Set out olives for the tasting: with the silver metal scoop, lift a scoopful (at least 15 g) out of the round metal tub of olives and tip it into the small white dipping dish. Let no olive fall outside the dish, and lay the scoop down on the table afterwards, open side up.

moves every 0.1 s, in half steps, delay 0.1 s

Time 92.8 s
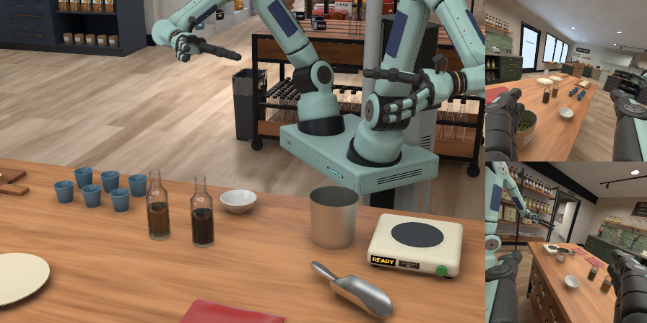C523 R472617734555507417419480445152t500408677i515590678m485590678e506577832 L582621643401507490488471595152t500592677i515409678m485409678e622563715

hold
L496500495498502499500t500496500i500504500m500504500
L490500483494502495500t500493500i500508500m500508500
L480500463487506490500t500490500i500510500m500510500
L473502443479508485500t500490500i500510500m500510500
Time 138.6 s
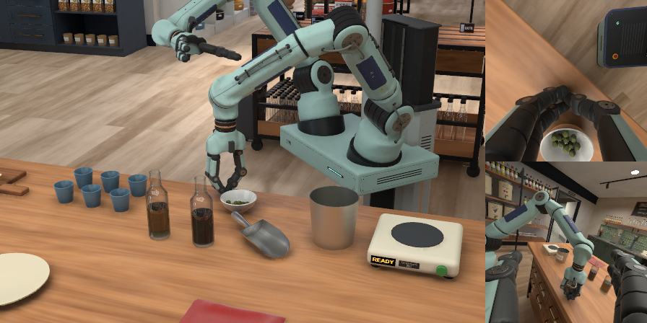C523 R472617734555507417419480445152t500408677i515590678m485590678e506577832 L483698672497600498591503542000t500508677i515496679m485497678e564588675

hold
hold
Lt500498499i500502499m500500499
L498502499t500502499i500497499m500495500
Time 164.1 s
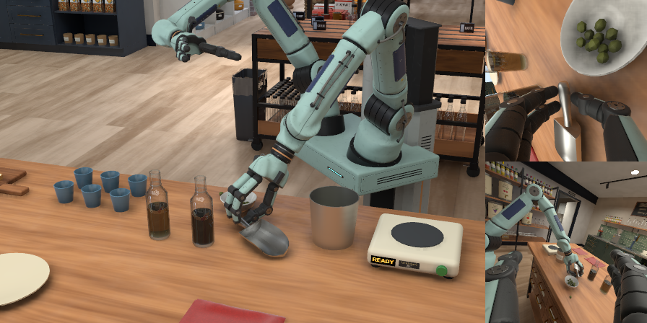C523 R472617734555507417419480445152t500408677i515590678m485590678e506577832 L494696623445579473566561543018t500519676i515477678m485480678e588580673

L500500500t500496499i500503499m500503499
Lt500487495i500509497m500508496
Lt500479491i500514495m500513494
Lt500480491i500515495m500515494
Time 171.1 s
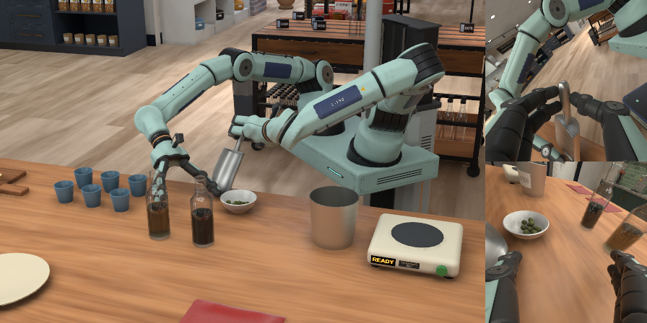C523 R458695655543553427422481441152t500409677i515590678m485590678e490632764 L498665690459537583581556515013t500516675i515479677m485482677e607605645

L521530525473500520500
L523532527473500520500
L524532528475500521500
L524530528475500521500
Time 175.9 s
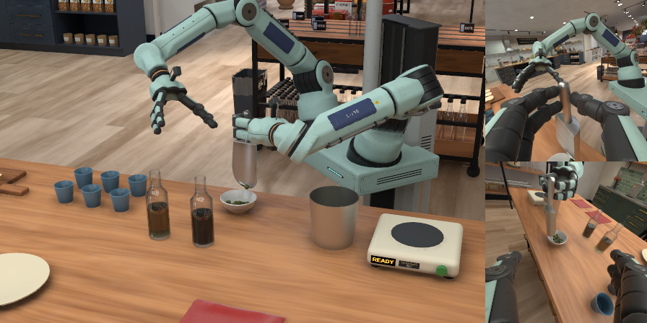C523 R455656696542553426421481441152t500408676i515590678m485590678e496593794 L499646657461511591592503539013t500517676i515479677m485483677e602621636

R503482527 L479504475518498486500
R505484521 L483504475516498489500
R502488514 L483502475517498490500
R501494508 L482502477517498490500
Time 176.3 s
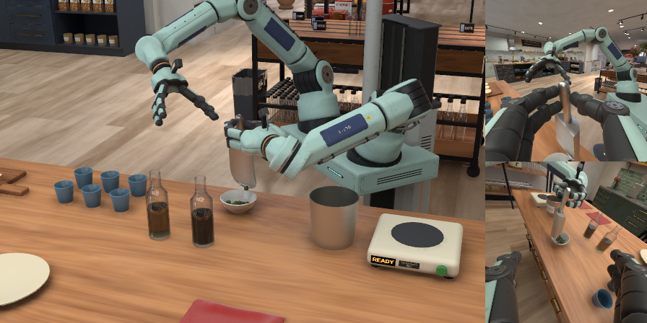C523 R455652700542553427421481441152t500408676i515590678m485590678e498590797 L495646651461503592591489539013t500517676i515479677m485483677e595628634

L482502477516500489500
L482500477516500489500
L482502477517498488500
L482504477517498488500
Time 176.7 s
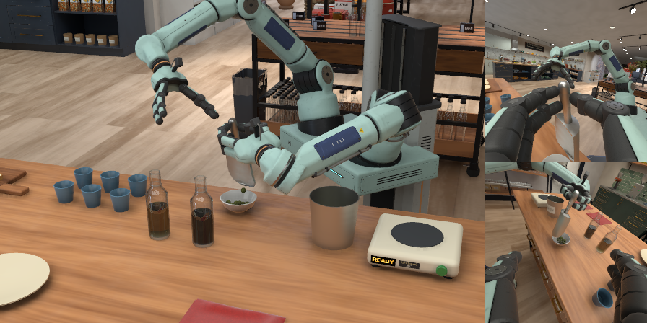C523 R455652701543553427421481441152t500408676i515590678m485590678e497590798 L491647646461495592590477537013t500517676i515480677m485483677e589634633

L484502478516498489500
L485502479514498491500
L489502484512500494500
L493502492508500496500
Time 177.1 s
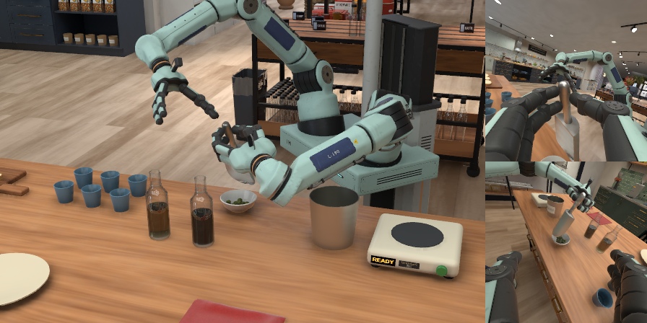C523 R455652701543553427421481441152t500408676i515590678m485590678e497590798 L488647641460488591588467535013t500517676i515480677m485483677e585640633

L497500498
hold
hold
hold
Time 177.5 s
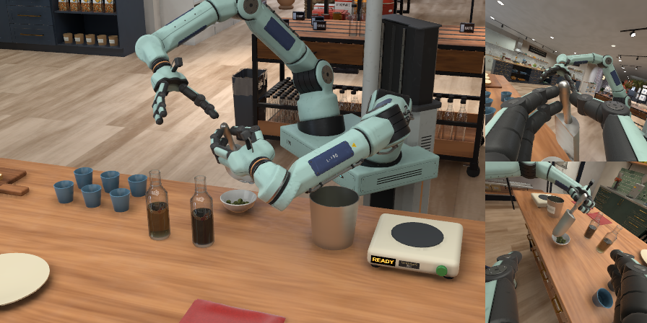C523 R455652701543553427421481441152t500408676i515590678m485590678e497590798 L487647641459487590587466535013t500517676i515480677m485483677e584640633

L510488493496500499500
L521478488488498499500
L526474485479498502500
L526476485469498502500
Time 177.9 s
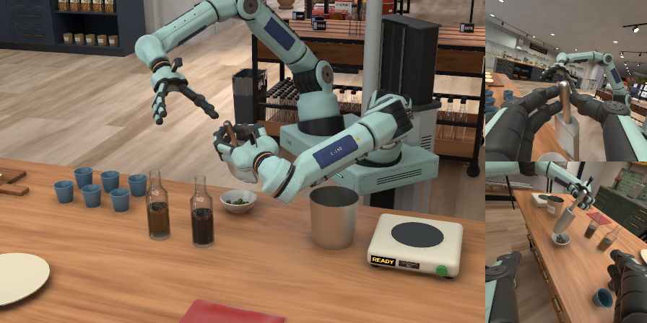C523 R455652701543553427422481441152t500408676i515590678m485590678e497590798 L491644639458495591587469538013t500517676i515480677m485483677e587636633

L525482483463496503500
L525486483463496503500
L524494481463498503500
L520504480462498501500
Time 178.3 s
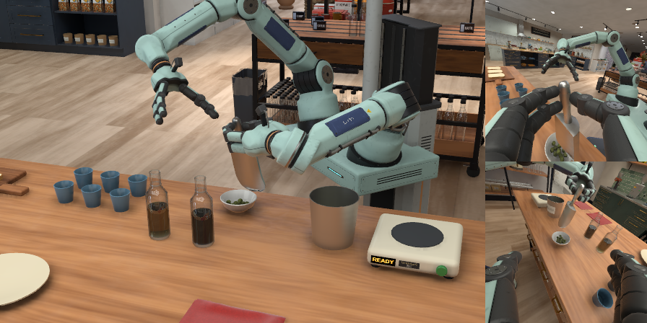C523 R455652701543553427422481441152t500408676i515590678m485590678e497590798 L496642635456519588586482547013t500517676i515480677m485483677e591625636

L516514482462496501500
L512520484460496503500
L509524484460498503500
L505526486462498501500
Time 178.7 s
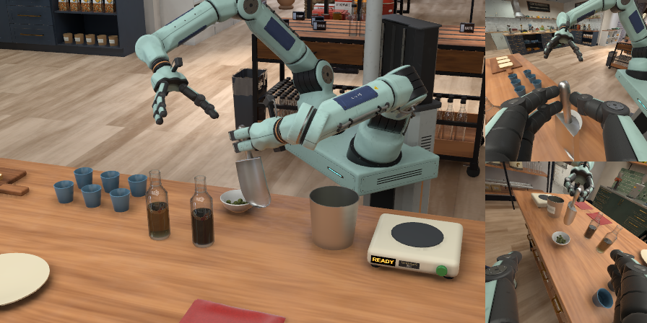C523 R455652701543553427422481441152t500408676i515590678m485590678e497590798 L499647631453543577585499552013t500517676i515480677m485483677e595617639

L503530490462496501500
L500532493460496503500e531460518
L499532492460496503500e532460521
L497534490462496501500
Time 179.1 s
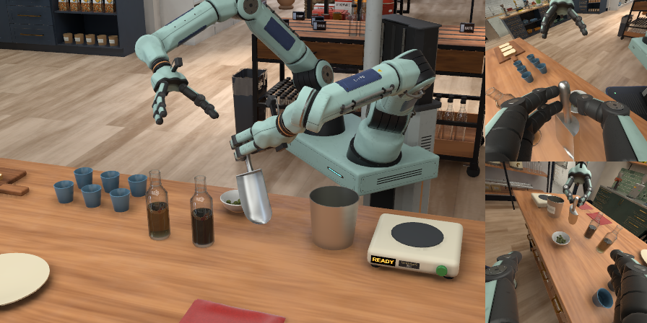C523 R455652701543553427422482441152t500408676i515590678m485590678e497590798 L499654628451562561584515552013t500517676i515480677m485483677e601608643

L498534493462496501500
L499536494460496503500
L500536493460496503500
L499538492460496503500
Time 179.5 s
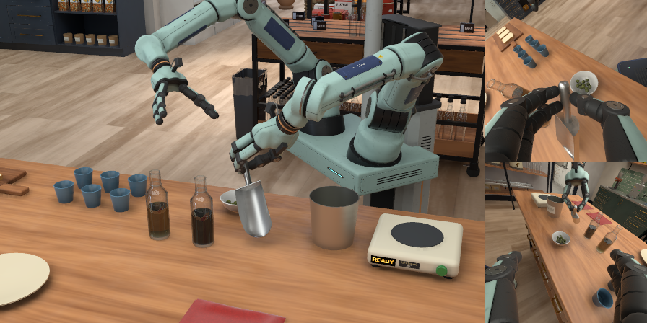C523 R455652701543553427422482441152t500408676i515590678m485590678e497590798 L498663626448576540582531548013t500517676i515480677m485483677e606599650

L499540492460496503500i500516494m500512496
L499542492460494503500
L500544493462494501500
L500546493462496501500
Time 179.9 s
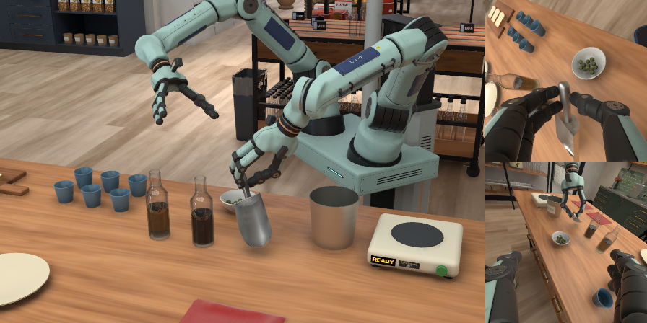C523 R455652701543553427422482441152t500408676i515590678m485590678e497590798 L498673623446583515580545539013t500517676i515480677m485483677e609591657

L500550490460496503500
L503552490460496503500
L506552489463496503500
L506550489466496502500
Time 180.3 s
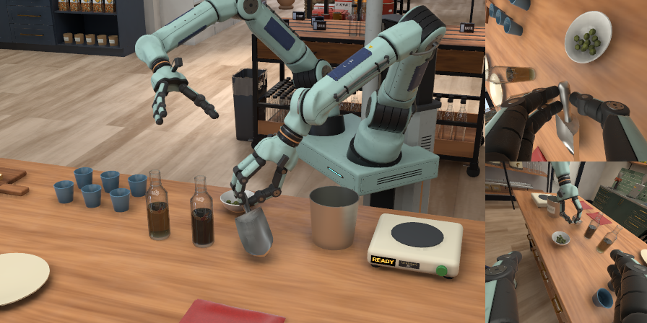C523 R455652701543553427422481441152t500408676i515590678m485590678e497590798 L498684620444583490578556527013t500517676i515480677m485483677e608586662

L503544492474498501500e475486517
L501534498484498501500t500483493i500517493e478494509
L501528498t500491496i500506499m500508497
L502524501497500500500
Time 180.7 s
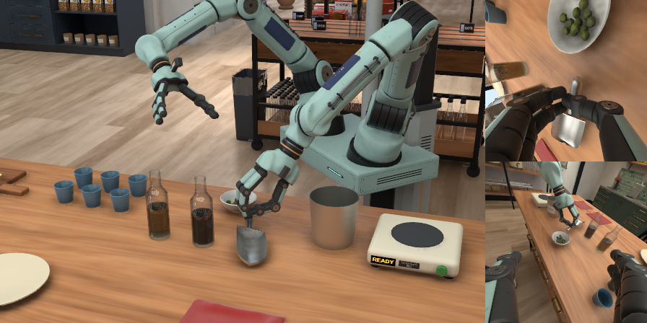C523 R455652701543553427421482441152t500408676i515590678m485590678e497590798 L499692619444580479577560521000t500503671i515492673m485492674e603585664

L503516500t500509506i500493505m500496504
Lt500506506i500496505m500497504
L500502500i500498504m500499503
R500500500 Lt500503503i500503501m500504500
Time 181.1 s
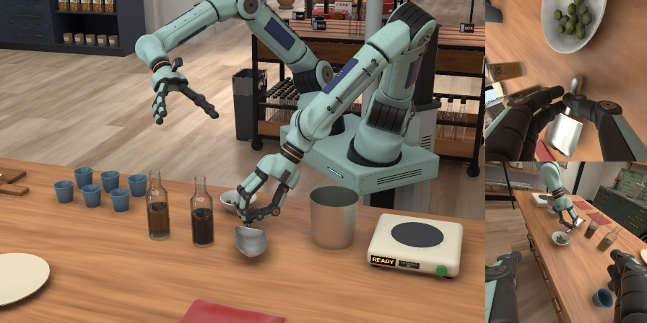C523 R455652701543553427421481441152t500408676i515590678m485590678e497590798 L499694619443580479577560520000t500504674i515487678m485489678e603585663

Li500505500m500504500
L500500500500500500500t500501501i500504499m500504499
Lt500493497i500509496m500509496
Lt500485493i500514493m500515493
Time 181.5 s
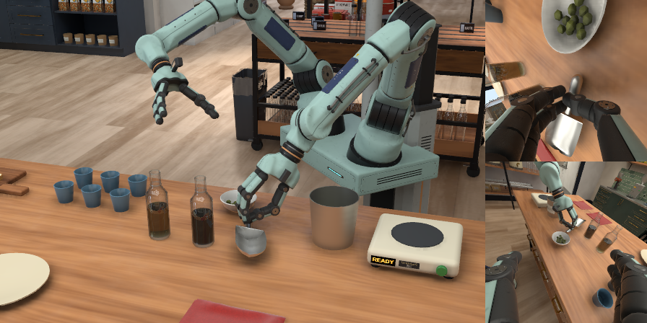C523 R455652701543553427421481441152t500408676i515590678m485590678e497590798 L499694619443580479577560520000t500504674i515491678m485492678e603585664

Lt500483491i500515493m500516492
Lt500485492
Lt500491495i500509496m500510495
Lt500497498i500504498m500506498
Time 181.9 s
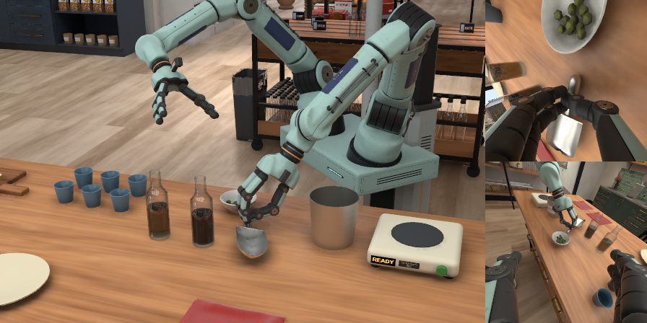C523 R455652701543553427421481441152t500408676i515590678m485590678e497590798 L499694619443580479577560520000t500502674i515493677m485493677e603585664

Lt500502500i500500499m500501499
Lt500504501i500499500m500499500
hold
Lt500503501i500499501
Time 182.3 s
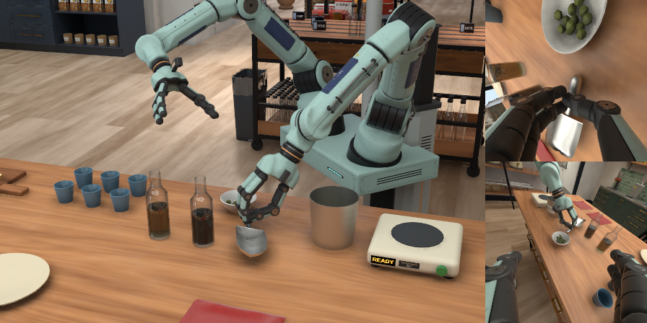C523 R455652701543553427421481441152t500408676i515590678m485590678e497590798 L499694619443580479577560520000t500505674i515492677m485492678e603585664

L500498500t500512502i500491501m500492501
L500494500t500522502i500480501m500481501
L500492500t500526502i500475500m500476500
L502492501t500531502i500478500m500479500
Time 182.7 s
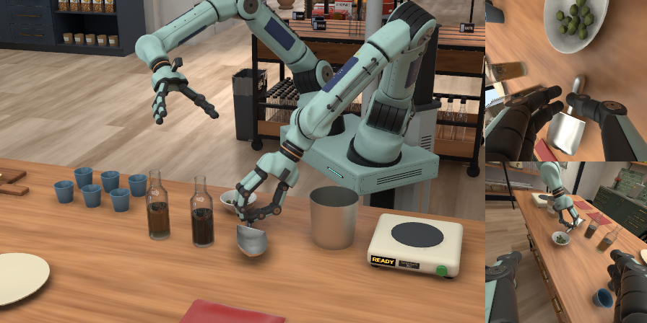C523 R455652701543553427421481441152t500408676i515590678m485590678e497590798 L498692619443579479577561520019t500517673i515475678m485476678e603584664

L503492500t500529503i500487500m500485500
L503488500t500528503
L502484501t500519503i500499500m500497500
L502464501t500499501
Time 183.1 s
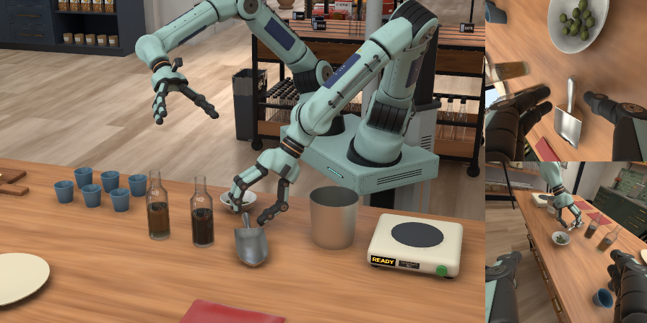C523 R455652701543553427421482441152t500408676i515590678m485590678e497590798 L499689619444580479577560520063t500548677i515462678m485462678e605583665

L511446506t500492500
L520432510
L526426515
L532428517
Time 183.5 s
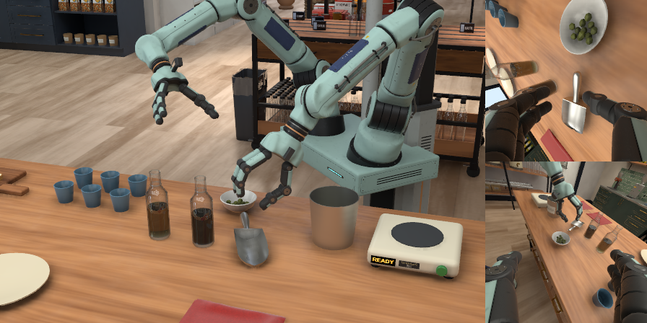C523 R455652701543553427422482441152t500408676i515590678m485590678e497590798 L503675621443580478577560520055t500540677i515462678m485462678e611578673

L536432519t500499500
L539438521
L541444523
L536452522
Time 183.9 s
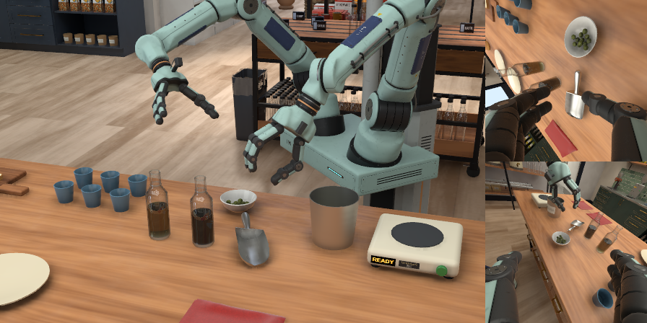C523 R455652701543553427422482441152t500408676i515590678m485590678e497590798 L511662626443580478577560520055t500539677i515462678m485462678e615569690

L525466516
L516480509
L508492503
hold
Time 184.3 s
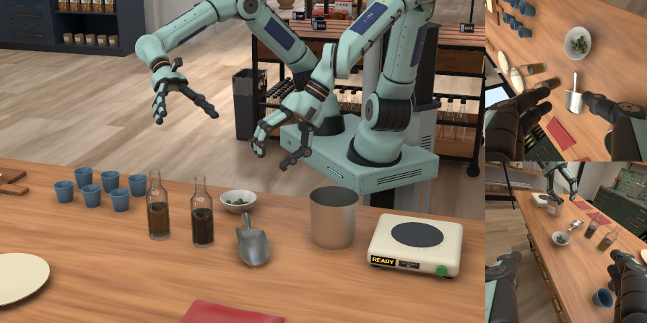C523 R455652701543553427421482441152t500408676i515590678m485590678e497590798 L515656628443580479577560520054t500539677i515462678m485462678e615566698

hold
hold
hold
hold
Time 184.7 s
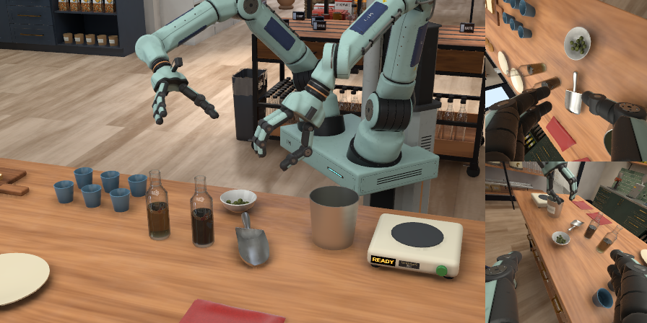C523 R455652701543553427421481441152t500408676i515590678m485590678e497590798 L515656628443580479577560520054t500539677i515462678m485462678e615566698

hold
hold
hold
hold
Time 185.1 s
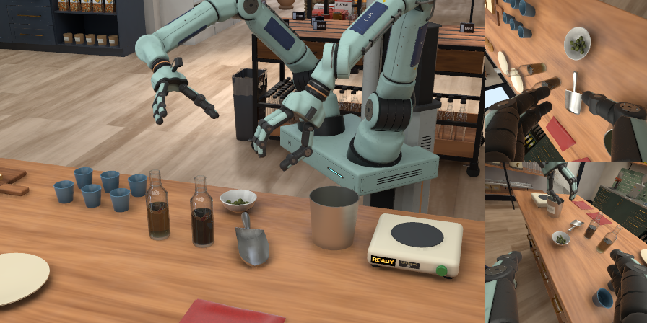C523 R455652701543553427421481441152t500408676i515590678m485590678e497590798 L515656628443580479577560520054t500539677i515462678m485462678e615566698

hold
hold
hold
hold
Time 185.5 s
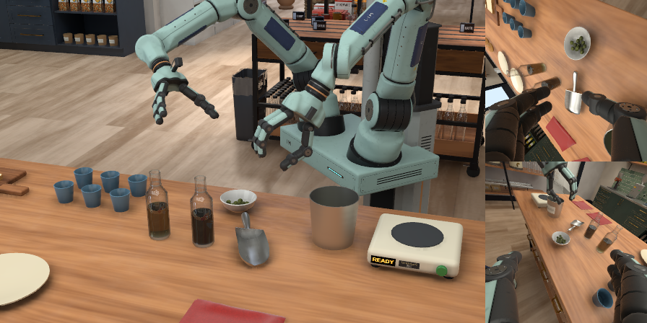C523 R455652701543553427421481441152t500408676i515590678m485590678e497590798 L515656628443580479577560520054t500539677i515462678m485462678e615566698

done
